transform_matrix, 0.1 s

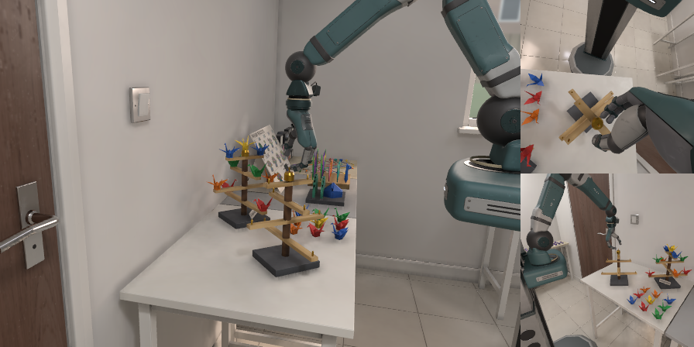R 533 55 301, 54 -26 -80, -72 35 -60, 32, tips 15 23 124, 23 70 125, 7 70 125. Base. Camera 108 1005 506, 47 -85 -23, -87 -49 3
matrix: -0.438 -0.716 0.543 0.533 -0.899 0.350 -0.263 0.055 -0.001 -0.603 -0.797 0.301; gripper: 0.032; thumb: 0.015 0.023 0.124; index: 0.023 0.070 0.125; middle: 0.007 0.070 0.125
base: 0.000 0.000 0.000

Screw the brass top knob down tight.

matrix: -0.155 -0.833 0.531 0.533 -0.988 0.117 -0.105 0.054 0.025 -0.541 -0.841 0.297; thumb: 0.015 0.022 0.124
